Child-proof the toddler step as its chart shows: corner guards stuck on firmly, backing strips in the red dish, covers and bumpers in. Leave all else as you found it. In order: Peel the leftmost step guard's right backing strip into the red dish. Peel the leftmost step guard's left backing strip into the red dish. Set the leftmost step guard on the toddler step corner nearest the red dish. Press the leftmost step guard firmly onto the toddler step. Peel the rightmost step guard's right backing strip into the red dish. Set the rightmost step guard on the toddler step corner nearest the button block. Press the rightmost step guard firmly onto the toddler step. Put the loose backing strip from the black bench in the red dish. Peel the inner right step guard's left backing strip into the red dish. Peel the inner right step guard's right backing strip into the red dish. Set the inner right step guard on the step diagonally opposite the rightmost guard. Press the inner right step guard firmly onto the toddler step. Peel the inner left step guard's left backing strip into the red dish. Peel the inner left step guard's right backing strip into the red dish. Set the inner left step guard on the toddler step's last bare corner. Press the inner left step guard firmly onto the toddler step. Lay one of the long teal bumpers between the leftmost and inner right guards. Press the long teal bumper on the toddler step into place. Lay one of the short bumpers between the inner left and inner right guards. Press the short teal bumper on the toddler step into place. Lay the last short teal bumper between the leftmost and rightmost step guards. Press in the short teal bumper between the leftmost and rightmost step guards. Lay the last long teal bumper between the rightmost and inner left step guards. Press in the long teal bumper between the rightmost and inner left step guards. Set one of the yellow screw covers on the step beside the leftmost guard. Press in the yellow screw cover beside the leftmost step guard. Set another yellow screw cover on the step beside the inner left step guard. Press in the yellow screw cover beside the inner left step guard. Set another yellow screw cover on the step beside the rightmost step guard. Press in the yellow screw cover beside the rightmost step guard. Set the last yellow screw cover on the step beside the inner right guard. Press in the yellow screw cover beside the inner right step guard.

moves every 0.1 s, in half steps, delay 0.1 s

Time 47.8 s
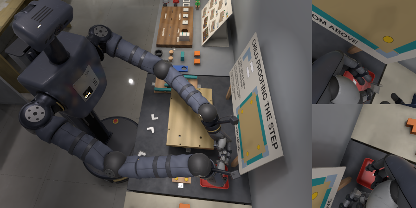C558 R549704300555557560504571429071t515487623i516602625m506544574r490540566l479539560e445683299 L552713310494549413431435468012t514466624i523440626m506440625r490457556l478458551e493682410

hold
R498500499t500501500i499499500
R487508491507500489500t499509502i499490501 L500498508503508497500
R476522482516498476500t499515501i499488500 L502498512506518492500
R469552480528494460500t500515499i500490500 L501504504514526485500
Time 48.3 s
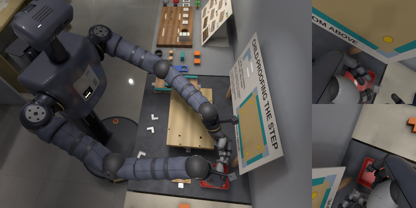C558 R548705299558552562507573432063t515492624i515596626m506544574r490540566l479539560e443685298 L552713311491551414429436470012t514467624i523440626m506440625r490457556l478458551e493682411

R469578487535492445500t500511495i500491491 L500514492521530481500
R474596496540490440500t500510489i501488483 L495520485521522479500
R485594505540492440500t501511484i501489483e430584524 L495520485517510480500
R499574517533496450500t501511487i501491490e465548528 L497510490
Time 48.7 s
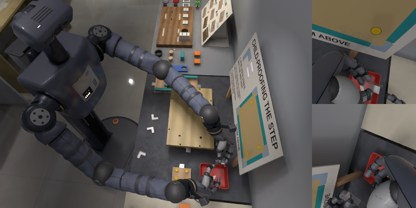C558 R542719297566510575541578453037t515510617i515580614m506544574r490540566l479539560e427708297 L551717310485563424417450475012t514467624i523440626m506439625r490457556l478458551e492679408

R508548520521500466500t501512492i501490497e495524533 L499502498503500497500
R509522516510500484500t501510497i502489500
R504510507t501511499i501488500
Ri501488500
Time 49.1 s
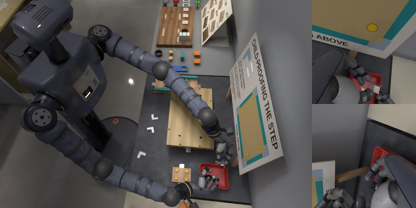C558 R544727301565487575557574464018t517523607i517568608m506544574r490540566l479539560e423715303 L551718309486566426415454475012t514467624i523440626m506439625r490457556l478458551e492679406

R500498500500500500500t501505500i501495500
Rt501505500i501495500
Rt500506500
Rt499498500i500497499
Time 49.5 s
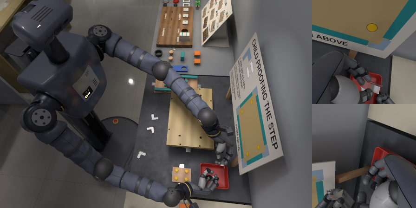C558 R544727300565487575557574464005t518531607i518560608m506544574r490540566l479539560e423715303 L551718309486566426415454474012t514467624i523440626m506439625r490457556l478458551e492679406

Rt500499499i501495498m500500498r500500498l500500498
Rt500502500i499500500m500500501r500500501l501500500
Rt500504500m500500501r500500501
Rt500504500i499502501m500500501r500500501l500500501
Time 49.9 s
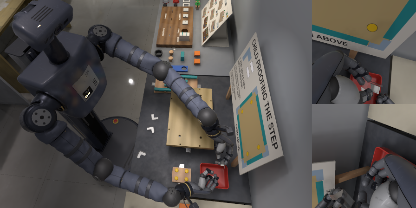C558 R544727300565487575557574464002t517534607i518557608m506543574r490540566l479539559e423715303 L551718309486566426415454474012t514466624i523440626m506439625r490457556l478458551e492679406

Rt500500499i500498499
R504486505t500500499i500499499
R509466510498502501500t500501500i500501500
R513446515495504504500
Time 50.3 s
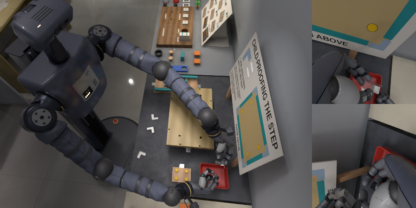C558 R544725301565487575557574464001t517535606i519557607m506543574r490540566l478539560e423715303 L551718309486566426415454474012t514466624i523440626m506439625r490457556l478458551e492679406

R516438518493504504500e504486478
R520452517e508482479
R522482512498502501500e515482493
R517502507
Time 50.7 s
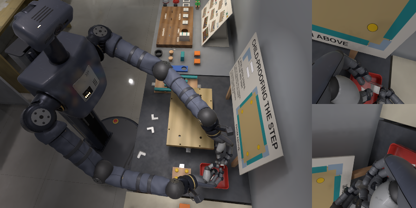C558 R548715304567491574554574460000t517536606i518558608m506543574r490540566l478539560e424712300 L551718309486566426415454474012t514466624i523440626m506439625r490457556l478458551e492679406

R509504501
R501506498
R498506494
R498508494
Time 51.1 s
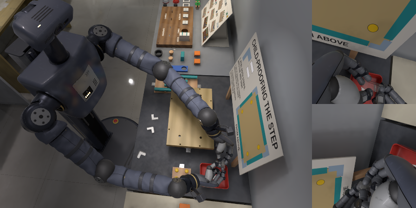C558 R550716304567491574554574460000t517535606i518558608m506543574r490540566l478539560e426711300 L551718309486566426415454474012t514466624i523440626m506439625r490457556l478458551e492679406

R500506494
R500506494
R498504494
R492500494
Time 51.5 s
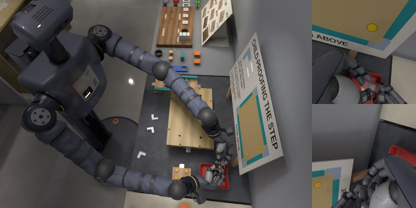C558 R550718303567491574554574460000t517536606i518558608m506543574r490540566l478539560e426710300 L551718309486566426415454474012t514466624i523440626m506439625r490457556l478458551e492679406

R483494493
R475502493
R473522494
R477540494
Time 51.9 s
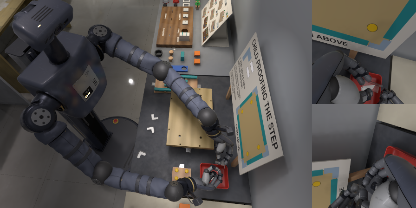C558 R546718302567491574554574459000t517536606i518558608m506543574r490540566l478539560e423712299 L551718309486566426415454474012t514466624i523440626m506439625r490457556l478458551e492679406

R486550496
R493540498 L500500500
hold
R498502501
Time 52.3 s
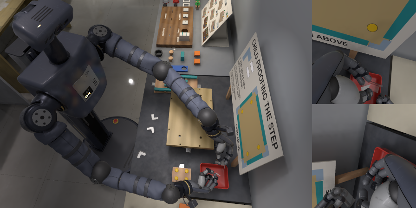C558 R543727301567491574554574460000t517536606i518558608m506543574r490540566l478539560e420715300 L551718309486566426415454474012t514466624i523440626m506439625r490457556l478458551e492679406

hold
Lt503483494i498513495
hold
hold
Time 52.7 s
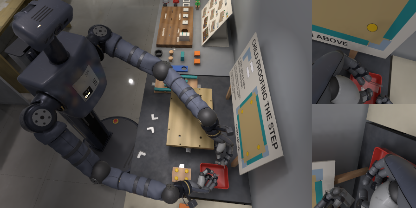C558 R543727301567491574554574460000t517536606i518558608m506543574r490540566l478539560e420716300 L551718309486566426415454474012t514466624i523440626m506439625r490457556l478458551e492679406

hold
hold
hold
hold
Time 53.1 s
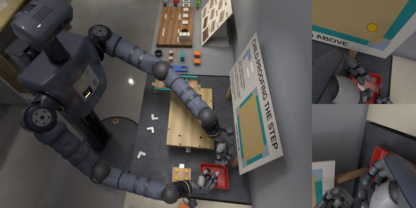C558 R543727301567491574554574460000t517536606i518558608m506543574r490540566l478539560e420716300 L551718309486566426415454474012t514467624i523440626m506439625r490457556l478458551e492679406

hold
hold
hold
hold
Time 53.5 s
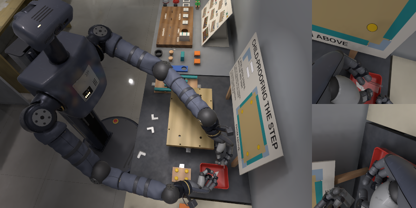C558 R543727301567491574554574460000t517536606i518558608m506543574r490540566l478539560e420716300 L551718309486566426415454474012t514467624i523440626m506439625r490457556l478458551e492679406

hold
hold
hold
R479502492492490494500t500495500i499505500 L501484516505508494500
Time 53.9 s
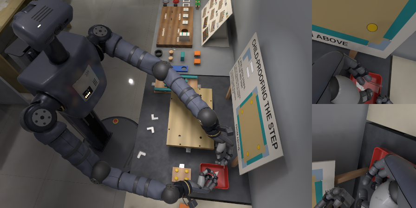C558 R543727301567491574554574460000t517536606i518558608m506543574r490540566l478539560e420716300 L551718309486566426415454474012t514467624i523440626m506439625r490457556l478458551e492679406

R452504486483478486500 L502468533510520491500
R429506493472462477500 L502460541520538483500
R419504508461448468500i500501500 L497464537530554474500
R418504519455442462500 L494472529535564470500
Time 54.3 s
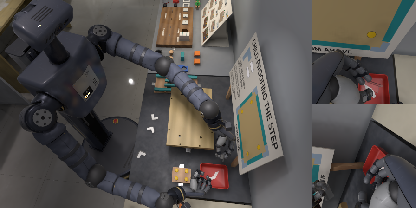C558 R532728300550496586570560462007t517531606i518563608m506543574r490540566l478539560e415717297 L551712316480575437407464488012t514467624i523441626m506439625r490457556l478458551e494677411

R422502526454440460500 L492478521535566470500
R424504532454438460500 L491486517535566470500
R424504538454438460500 L488492516535566470500e505470496
R425502542452438460500 L487498512537566470500
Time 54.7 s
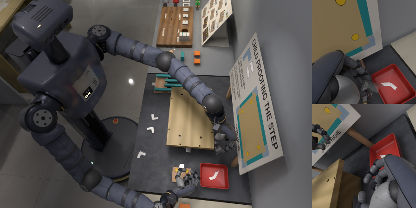C558 R513730306511519598595526484007t517531606i518563608m506543574r490540566l478539560e411717293 L549709322475592470405484527012t514467624i523441626m506439625r490457556l478458551e496671413

R426504544452438460500 L485504513536566468500
R427504543452438460500 L482516510534564469500
R427506548453438462500 L484526509533560471500
R427506550453438462500 L489538505525546480500
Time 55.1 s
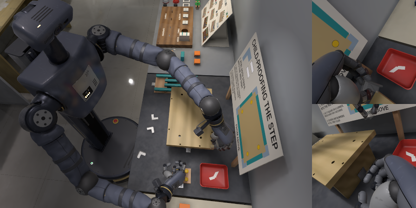C558 R496732315480553582597498524007t517531606i518563608m506543574r490540566l478539560e408716290 L547711326491600504425491565012t514467624i523441626m506439625r490457556l478458551e497667412

R425508550452438460500 L492544502515530487500
R425512550452438460500 L494530502506514494500
R424514553455440462500 L496510501
R425520555455440462500
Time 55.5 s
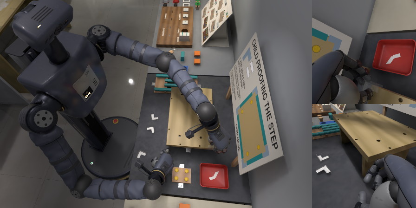C558 R480735324471584546574489566007t517531606i518563608m506543574r490540566l478539560e402717287 L546718327502599515438489577012t514467624i523441626m506439625r490457556l478458551e496670411

R426526552458442465500 L500500500500500500500
R441532541466454473500
R461536529477470480500
R481524514488484489500
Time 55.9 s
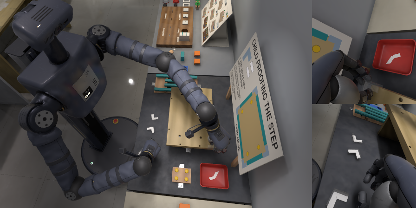C558 R467742333482598511543498590007t517531606i518563608m506543574r490540566l478539560e396717285 L546718327502599515438489577012t514467624i523441626m506439625r490457556l478458551e496670411

hold
hold
hold
hold
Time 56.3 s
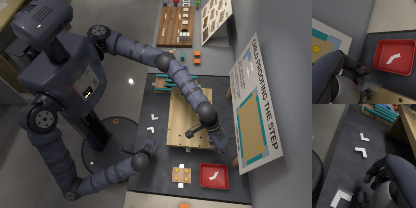C558 R465744333485599507538500592007t517531606i518563608m506543574r490540566l478539560e394718285 L546718326502599515438489577012t514467624i523441626m506439625r490457556l478458551e496670411

L501512504
L502524506500498500500
R500500500 L499524509
L494514508t503487496i498510496m500506497
L495506506503500503500t501496499i499503499m500502499
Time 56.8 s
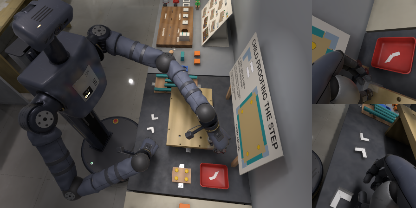C558 R465744333484599507539500592007t517531606i518563608m506543574r490540566l478539560e394718285 L546722327502599515437489577012t514467624i523441626m506439625r490457556l478458551e496672412

L497502505506500505500t500501500i500499500m500499500
L499502502508500506500t500503500i500498500m500498500
L499504502508500506500t500504500i500498500m500497500
L499504504509500508500t500505500i499497500m500496500
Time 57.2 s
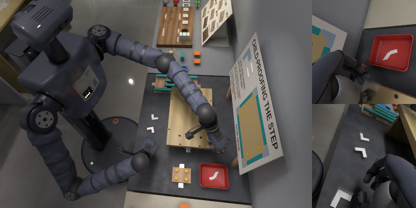C558 R465744333484599507539500592007t517531606i518563608m506543574r490540566l478539560e394718285 L545722328499598518437485577016t514468624i524438626m506437625r490457556l478458551e496671410

L499504504511500509500t500506500i499494499m500495499r500502503l500501504
L499504502514500510500t501506501m500495500r500501503l500501503
L499504502514500510500t501503501r500502507l501502506e483478453
L498502501510500505500r500500504l500501503
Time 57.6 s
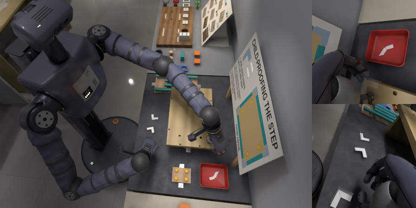C558 R465744333484599507539500592007t517531606i518563608m506543574r490540566l478539560e394718285 L545723329492596526439475575028t514474624i524431625m506431625r490458558l478459553e493669404

Lt500499500r500501503
L501500502i500501500r500500502l500500502
Li500502500m500501500
Lr500500502
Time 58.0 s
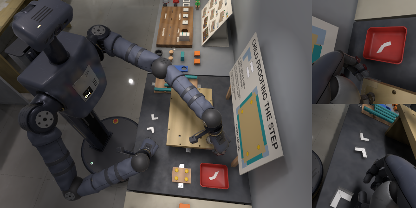C558 R465744333484599507539500592007t517531606i518563608m506543574r490540566l478539560e394718285 L544723329490595530439471574030t515475625i523430625m506429625r490459563l478460557e491667400

Li500503500m500502500r500500502l501500502
L500500500t500504500i500498500m500497500e501492498
L501500498i500497500r500501501
L505498494498500501500m501496500r500501501
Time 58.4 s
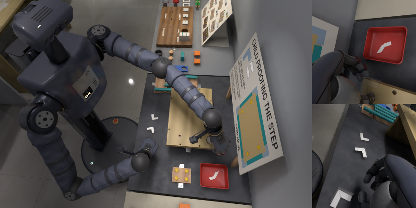C558 R465744333484599507539500592007t517531606i518563608m506543574r490540566l478539560e394718285 L544723329490595530439471574032t515476625i524430625m506429625r490459565l479461559e491666399

L507488496494500500500m500499500
L514478498486500496500t500496500i500504500m500505500
L522478491475500495500t501492499i500503500m500503499
L525486480470500492500t502479494i499509498m500509497r500500498l500500498
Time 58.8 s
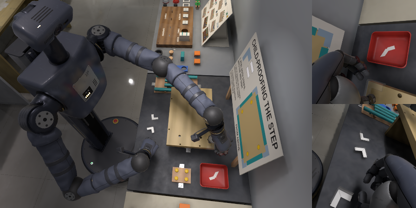C558 R465744333484599507539499592007t517531606i518563608m506543574r490540566l478539560e394718285 L547721328492597523439477576033t515476625i524429625m506429625r490460566l479461560e492666401

L518496478473500494500t500495499i500502500m500502500r500500499l500501500
L510504484480500496500t501487496i499507498m499508498r500500498l500500498
L506506494489500497500t499511503i500498501m500498502r500500501l500500501
Lm500498501
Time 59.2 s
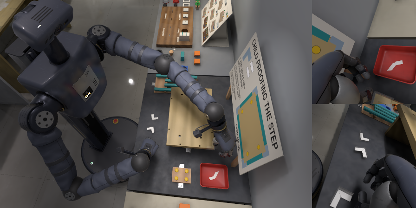C558 R465744333484599507539499592007t517531606i518563608m506543574r490540566l478539560e394718285 L551720323496600506438492578012t516463622i523436624m506436624r490460565l479461558e494668406

L500500500
hold
hold
L498504501
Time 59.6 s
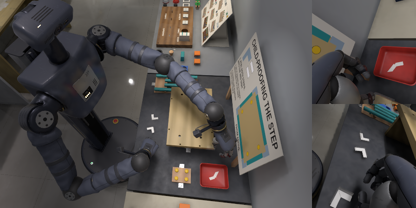C558 R465744333484599507539500592007t517531606i518563608m506543574r490540566l478539560e394718285 L551720323496600505438493579027t515474624i523433625m506432625r490460566l479461559e495669407

L498510501
L498512501
L499508502
L499510502
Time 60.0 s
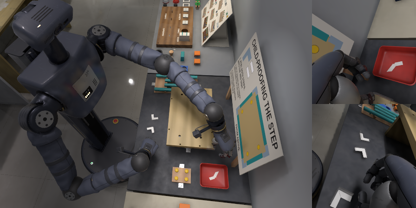C558 R465744333485599507539500592007t517531606i518563608m506543574r490540566l478539560e394718285 L550721323496600505438493579027t515474624i523433625m506432625r490460566l479461559e494670407

L499510502501500502500
hold
hold
L501520502
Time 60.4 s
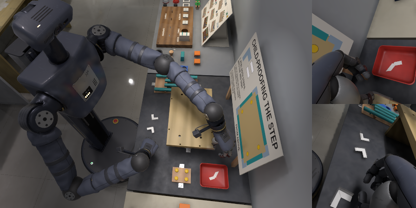C558 R465744333485599507539500592007t517531606i518563608m506543574r490540566l478539560e394718285 L550721323495600505439493579026t515473624i523433625m506432625r490460566l479461559e494670407

L499532502t501502501
L497544503
L499554504t501503501
L501556504t502504501
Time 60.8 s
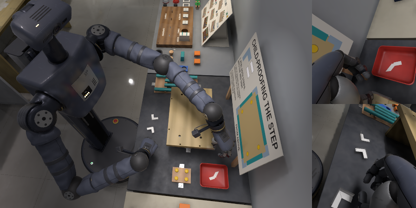C558 R465743334485599507539500592007t517531606i518563608m506543574r490540566l478539560e394718285 L550721323496600505439494579025t513472623i523433625m506432625r490460566l479461559e494670406

Lt503505502
Lt504505502
Lt504506503
Lt505506503
